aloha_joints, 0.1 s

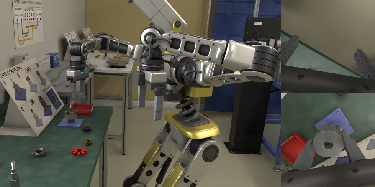R joints 102 52 -98 112 -82 89 -76, 409 -209 936, 0 0 -100, 70 71 0, 54. L joints 7 107 15 124 117 -98 37, 294 348 1043, 0 0 -100, 0 100 0, 110. Torso joints 356. Base. Camera 622 1091 1322, -36 -89 -28, -93 36 5
[0.130, 1.865, 0.257, 2.168, 2.036, -1.713, 0.650, 1.00, 1.787, 0.915, -1.716, 1.954, -1.439, 1.545, -1.335, 0.49, 0.356, 0.000, 0.000, 0.000]

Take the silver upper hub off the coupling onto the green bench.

[0.129, 1.865, 0.257, 2.167, 2.036, -1.712, 0.649, 1.00, 1.746, 0.966, -1.732, 2.134, -1.492, 1.502, -1.206, 0.40, 0.356, 0.000, 0.000, 0.000]
